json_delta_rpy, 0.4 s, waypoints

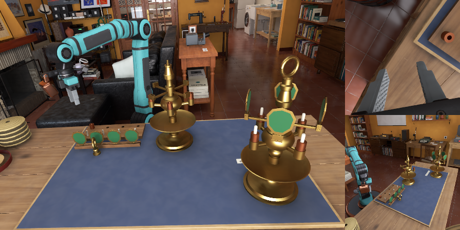R 503 -108 994, 0 0 -100, 48 88 0, 42. Base. Camera 1294 641 1405, -83 -29 -47, -28 96 -8

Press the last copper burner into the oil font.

{"arm": {"position": {"x": 6.8, "y": 24.2, "z": 11.1}, "rotation": {"roll": 0.0, "pitch": 0.1, "yaw": 36.6}}, "base": {"forward": 0.1, "left": -0.1, "turn_left": 0.0}}
